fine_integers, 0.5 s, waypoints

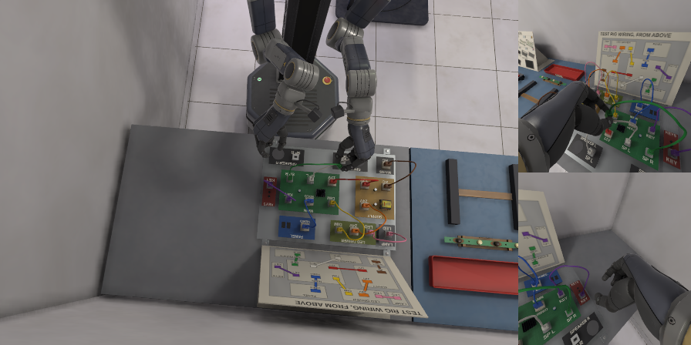R 569 -138 227, 33 14 -93, 52 -85 6, 17, tips 16 25 124, 15 69 125, 7 43 74, -10 40 66, -21 39 60. L 604 59 219, 34 -37 -87, -78 -62 -5, 3, tips 15 -33 124, 16 -58 126, 6 -45 63, -10 -43 56, -22 -42 51. Base. Camera 876 -180 1206, -24 0 -97, -2 100 1
56851,-13818,22728,-29270,-8332,-5674,1665,1568,2476,12387,1523,6936,12515,666,4348,7440,-963,4013,6585,-2117,3893,5979,60358,5885,21892,25719,-12650,7199,287,1527,-3338,12397,1582,-5751,12567,623,-4500,6306,-985,-4312,5580,-2192,-4177,5062,0,0,0

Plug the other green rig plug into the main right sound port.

53566,-21369,23252,-26915,-13127,-4538,1682,1561,2487,12387,1509,6916,12510,662,4357,7461,-968,4000,6533,-2079,3869,5990,55097,-1018,21518,27919,-8197,9181,0,1662,-5154,11815,1882,-3828,11778,619,-4494,6285,-995,-4318,5624,-2160,-4177,5054,18,-5,1
